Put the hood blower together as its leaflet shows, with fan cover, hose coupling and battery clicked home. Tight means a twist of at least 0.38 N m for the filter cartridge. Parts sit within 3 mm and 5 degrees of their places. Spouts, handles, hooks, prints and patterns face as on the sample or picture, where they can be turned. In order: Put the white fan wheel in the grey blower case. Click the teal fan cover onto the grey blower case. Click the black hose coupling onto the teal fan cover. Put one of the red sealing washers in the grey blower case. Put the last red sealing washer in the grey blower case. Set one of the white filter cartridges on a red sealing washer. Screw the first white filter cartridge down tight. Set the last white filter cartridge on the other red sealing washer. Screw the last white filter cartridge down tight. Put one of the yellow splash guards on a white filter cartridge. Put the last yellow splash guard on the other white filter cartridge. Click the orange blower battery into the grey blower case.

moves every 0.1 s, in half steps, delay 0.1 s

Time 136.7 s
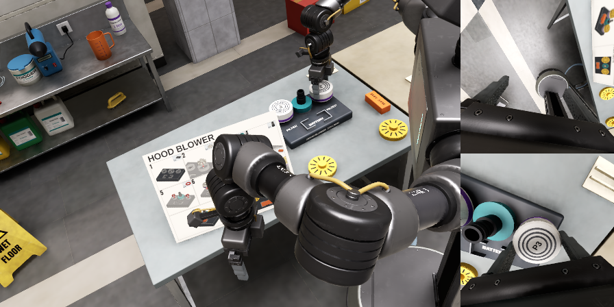C546 R538755562500600500547500588084e587663589 L473697366500600500522500598110e514614322

R499500498500500500514
hold
hold
hold
hold
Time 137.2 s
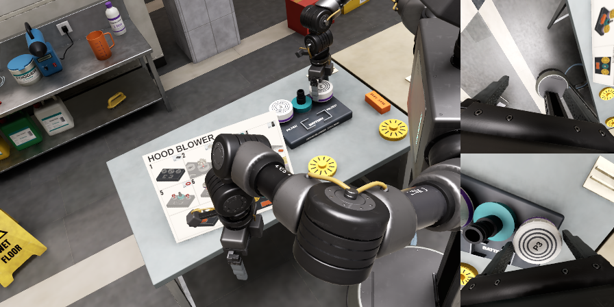C546 R538756562500600500547500588098e587663589 L473698367500600500522500598110e514614322

hold
hold
R500482500
R501462497500496500500
R497440478500488500500e496468498
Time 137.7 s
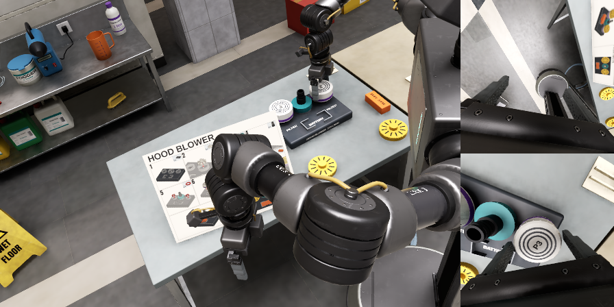C546 R538755562500600500547500588098e587663589 L473697367500600500522500598110e514614322

R494438451500478500460e474454491
R487452420499468498460e446456483
R483476398501462497460e417470473
R482498387501458497466e400484466
R481508385500458500500e394490456
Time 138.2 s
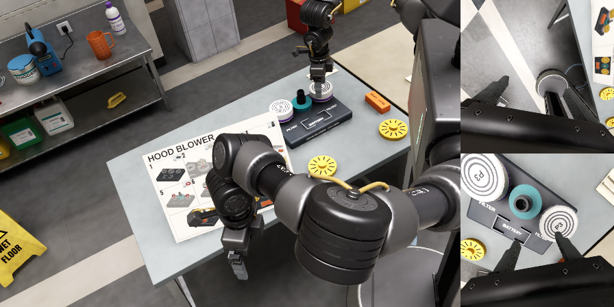C546 R536743547500600500527500596062e579655586 L473697367500600500522500598110e514614322

R482512387498460501500e394494448
R483514384498458501500
R483514384500458500500
R483516384500458500500
R483516384499460498500
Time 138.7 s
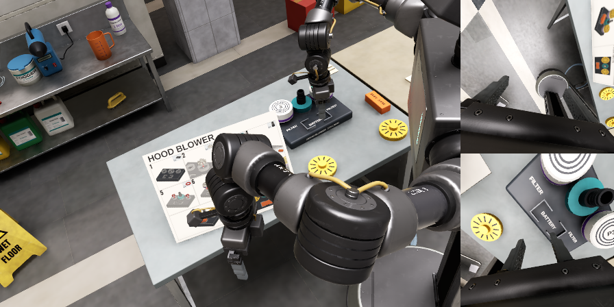C546 R532746520500600501493499600050e553653574 L473697367500600500522500598110e514614322

R484518386497460499500e403510408
R483522388498458501500
R485526390498458501500
R486532399500462500500
R487538412500466500500
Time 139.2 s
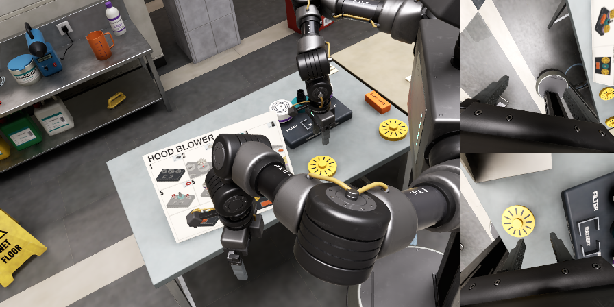C546 R528751494500600500461500592050e530657551 L473697367500600500522500598110e514614322

R491540443500474500500
R496536469498482501500
R499524491
hold
R500502500500500500500
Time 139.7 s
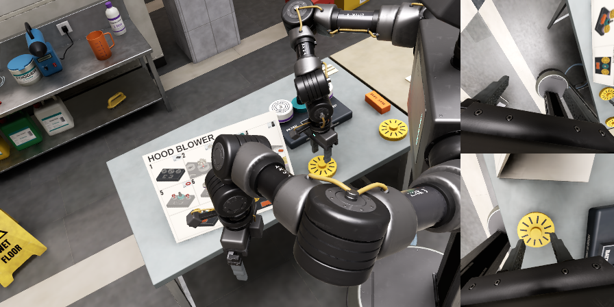C546 R527759484500600500447500585050e522665538 L473698367500600500522500598110e514614322

R500500500
hold
hold
hold
R502512499
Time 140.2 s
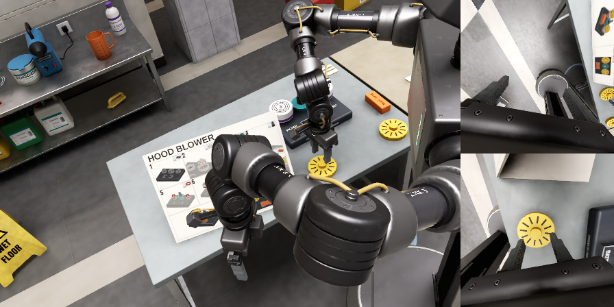C546 R527759484500600500447500585050e522665538 L473698367500600500522500598110e514614322

R501526494
R500540493
R501544494
R501542497
R502532499
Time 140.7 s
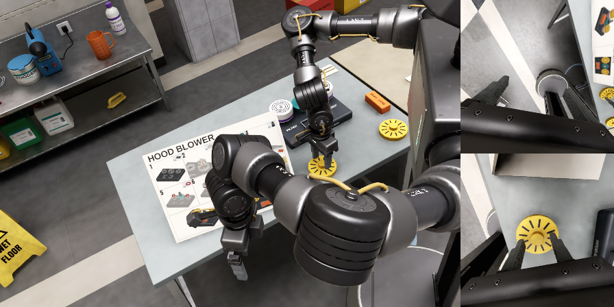C546 R527766483500600500447500585050e522671537 L473698367500600500522500598110e514614322

R500516500e500510500
Re499500498
hold
R500500500500500500460
R500500500500500500460
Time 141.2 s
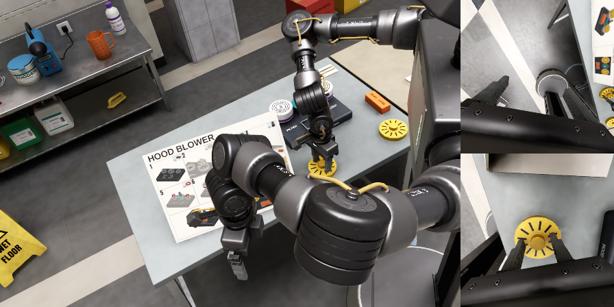C546 R527769483500600500447500585050e522674537 L473698367500600500522500598110e514615322

R501500502500500500460
R501500502500500500460
R501500502500500500466
R500500500
hold
hold
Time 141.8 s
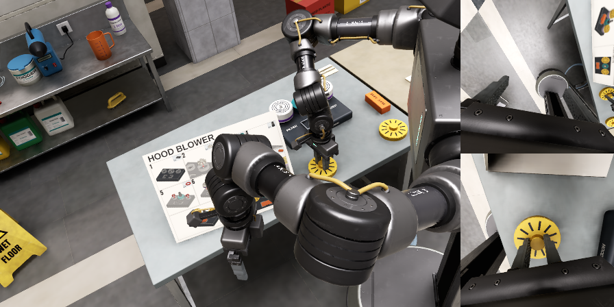C546 R527769483500600500447500585026e522674537 L473698367500600500522500598110e514615322

R500484500500496500500
R499464506500490500500
R490444521500478500500
R482436538500466500500
R474434555500458500500
R473438564500458500500
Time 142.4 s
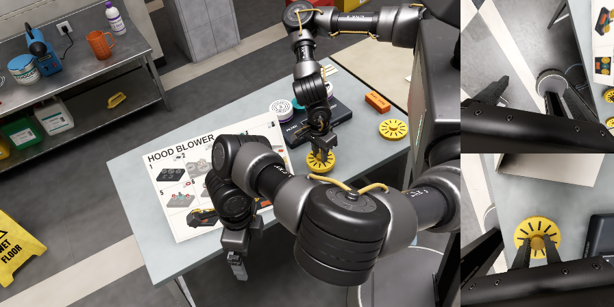C546 R525761486500600500437500577026e523666541 L473698366500600500522500598110e514615322

R469442569500458500500e543440560
R467446570500456500500
R467450573500456500500
R466452575502456499500
R466452575502456499500
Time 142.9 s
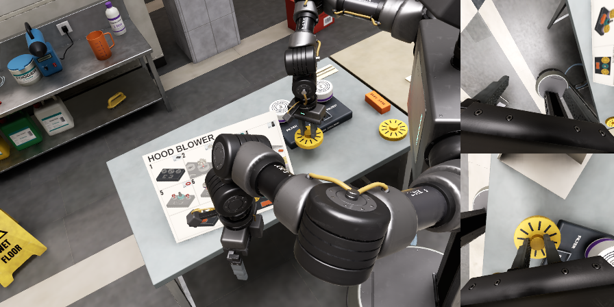C546 R518748501500600500414500551026e533653554 L473698367500600500522500598110e514615322

R464454577500456500500
R464456577500456500500
R466460578500456500500
R464464579500456500500e535472524
R462470583500456500500e530476521
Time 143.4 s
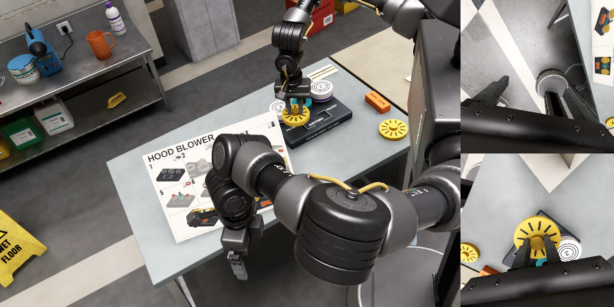C546 R510737519500600500402500518026e544646564 L473698367500600500522500598110e514615322

R462482583500456500500e526482517
R463496582501456502500
R467520570501458502500
R474536555501462502500
R484544534502472499500
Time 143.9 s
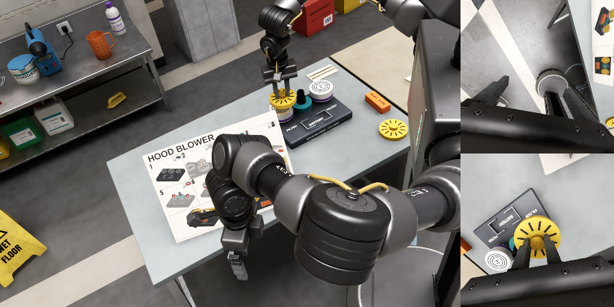C546 R501734538500600499401500483026e549643568 L473698367500600500522500598110e514615322

R493538514501482502500
R498524501
R502512499
R502502499500500500500
hold
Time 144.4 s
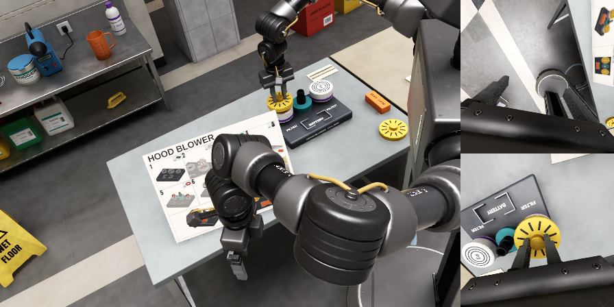C546 R499742542500600500405500470026e548648568 L473698367500600500522500598110e514615322

R500500500
hold
hold
R500508500500496500500
R499516498500492500500
R499520498
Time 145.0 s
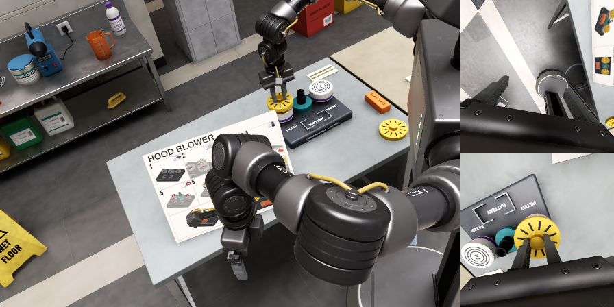C546 R499743542500600500405500469026e548648568 L473698367500600500522500598110e514615322

R499518498
R502516499
R503516501
R501518502
R500522500
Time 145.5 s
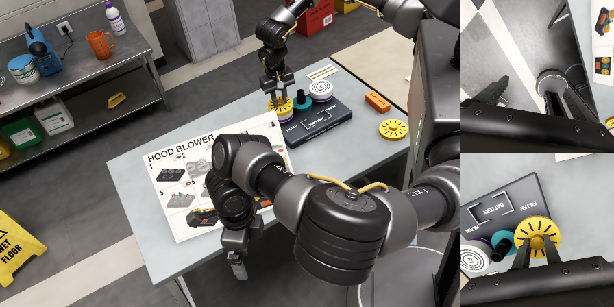C546 R499747542500600500406500467026e547651568 L473698367500600500522500598110e514615322

R500528500
R500530500
R500526500
R500524500
hold
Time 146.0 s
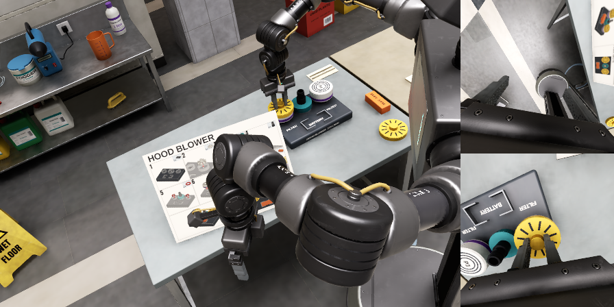C546 R499749542500600501406500466026e546653568 L473697366500600500522500598110e514614322

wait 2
R500516500
R500508500
R500504500
R500502500499500498516
hold
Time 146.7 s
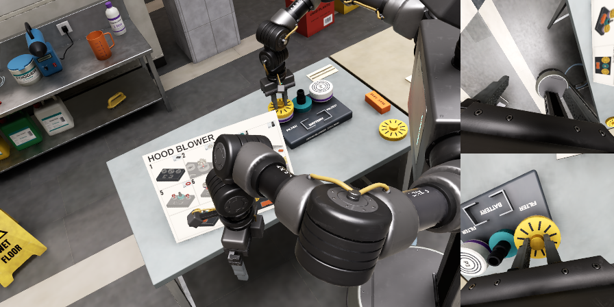C546 R499749542500600501406500466026e546653568 L473698367500600500522500598110e514615322

R500500500
hold
hold
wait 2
R500482500
R500462500
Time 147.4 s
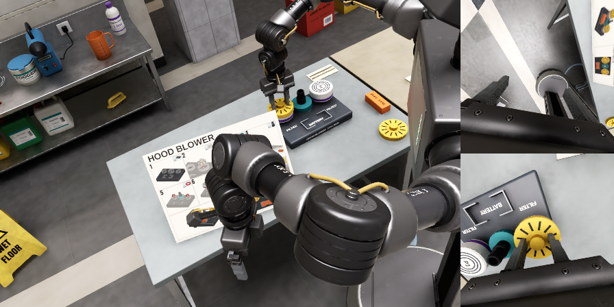C546 R499749542500600500406500466042e546653568 L473697367500600500522500598110e514615322

R499444498e510460501
R502444499
R502460499
hold
R500498500500500500500
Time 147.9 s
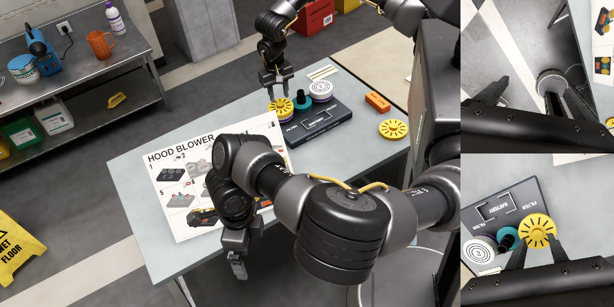C546 R499739542500600500406500466042e548646568 L473697367500600500522500598110e514614322

hold
hold
B497500499
B487500498
B473500495
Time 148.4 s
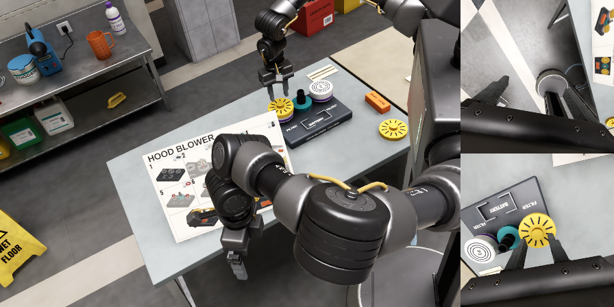C546 R499739542500600500406500467042e548646568 L473698367500600500522500598110e514614322

R507496500 B459500493
B447501490
B439501489
B435501488
B435501490
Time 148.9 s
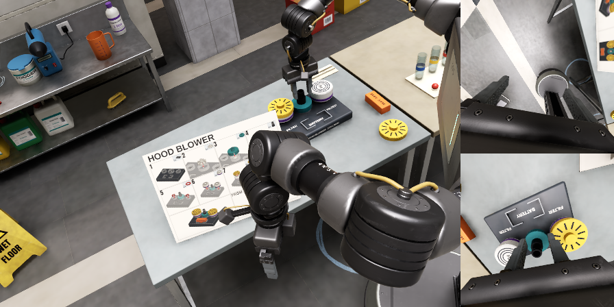C546 R519739540501600500405500469042e573646565 L489698366500600500525500597110e531614320

B438501489
B445500491
B456500493
B468500494
B483500495
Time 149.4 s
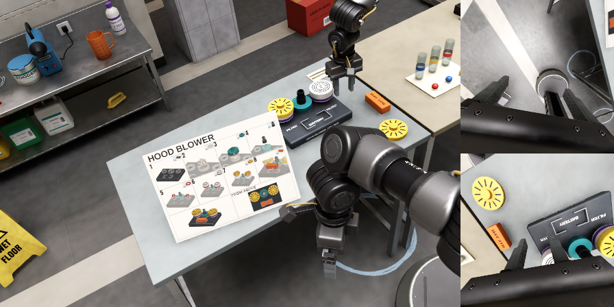C546 R556739535500600500404500472042e606646559 L520697362500600500528500596110e557614315

hold
hold
hold
hold
hold
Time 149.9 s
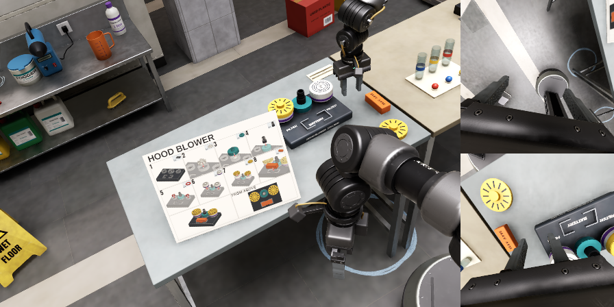C546 R560739535500600500404500473042e612646558 L522698362500600500529500596110e560614315

hold
hold
hold
hold
hold
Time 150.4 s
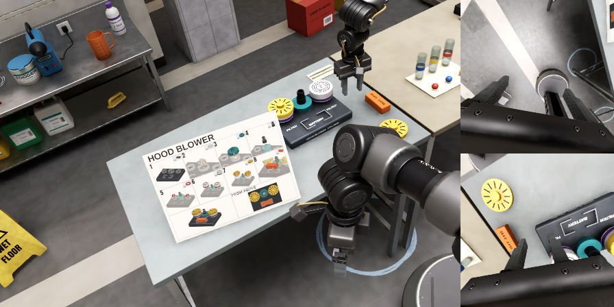C546 R561739535500600500404500473042e612646558 L522698362500600500529500596110e560614315

hold
R513504491500500500508
R527510482
R549520470
R566526458
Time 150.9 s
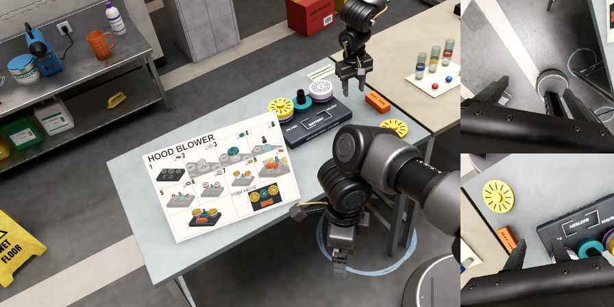C546 R563740534500600500404500473050e612646559 L522698362500600500529500596110e560614315

R581532448
R588534444
R586540445e513522513
R583544447e506524508
R571550455e498534504
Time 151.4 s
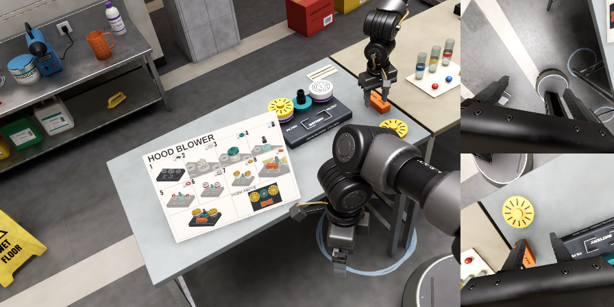C546 R580747523500600500404500473050e617651563 L523697362500600500529500596110e560615315

R556550465e490534499
R534548480e488534496
R517538489
R505524497
hold
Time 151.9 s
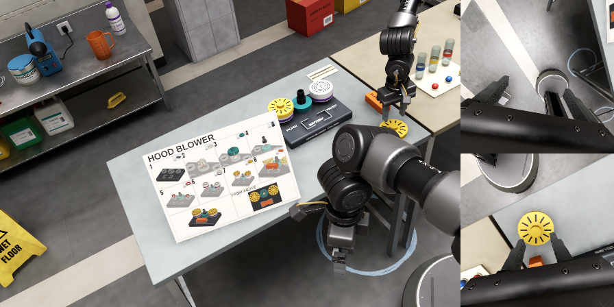C546 R592758516500600500404500473050e615658562 L522698362500600500529500596110e560614315

R500502500
hold
hold
R502512499
R503526501
R503540501
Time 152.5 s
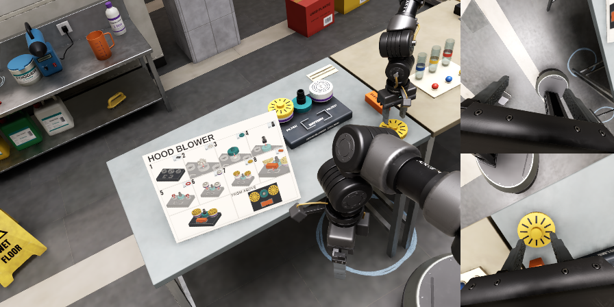C546 R592760515500600500404500473050e615660562 L522697362500600500529500596110e560614315

R503544501
R503540501
R502532499
R500518500
hold
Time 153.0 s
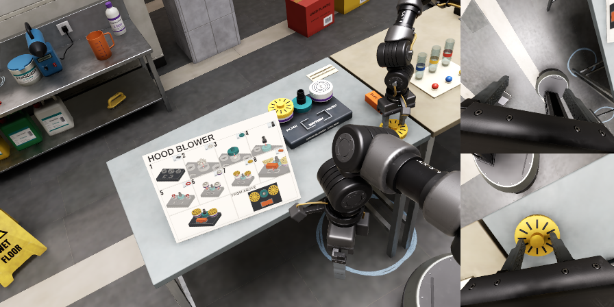C546 R593769515500600500404500473050e614667562 L522698362500600500529500596110e560614315

R500500500501500502500
R500500500501500502460
R500500500500500500460
R500500500500500500460
R500500500500500500460
